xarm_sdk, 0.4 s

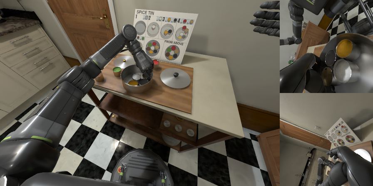R 443 -278 380, -8 99 11, 96 10 -27, 96, tips 15 -12 123, 21 106 124, 4 106 125, -13 107 122, -28 104 102. L 551 27 58, 19 -28 -94, 84 54 0, 32, tips 14 -14 124, 15 -76 125, 6 -45 63, -10 -43 55, -22 -42 51. Camera 140 8 429, 60 9 -79, 12 -99 -2
right.set_servo_cartesian([443.5, -277.9, 380.3, -67.3, -72.7, -17.4])
right.set_gripper_position(850)
right.move_thumb(14.9, -12.0, 123.1)
right.move_index(21.1, 105.6, 124.2)
right.move_middle(3.9, 106.3, 125.3)
right.move_ring(-12.5, 106.7, 121.6)
right.move_little(-28.1, 104.4, 102.2)
left.set_servo_cartesian([551.0, 27.4, 57.7, 179.9, 19.8, 122.9])
left.set_gripper_position(281)
left.move_thumb(13.9, -13.7, 124.3)
left.move_index(15.0, -76.2, 125.3)
left.move_middle(6.2, -44.7, 62.9)
left.move_ring(-10.2, -42.7, 55.5)
left.move_little(-22.2, -42.2, 50.6)

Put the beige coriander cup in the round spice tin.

right.set_servo_cartesian([443.5, -277.7, 380.3, -67.5, -72.8, -17.2])
left.set_servo_cartesian([551.0, 27.3, 56.6, 179.9, 19.8, 122.9])
left.set_gripper_position(337)
left.move_thumb(14.4, -8.6, 124.3)
left.move_index(15.0, -80.8, 125.3)
left.move_middle(6.3, -44.2, 63.1)
left.move_ring(-10.5, -42.1, 56.2)
left.move_little(-21.9, -42.2, 50.5)
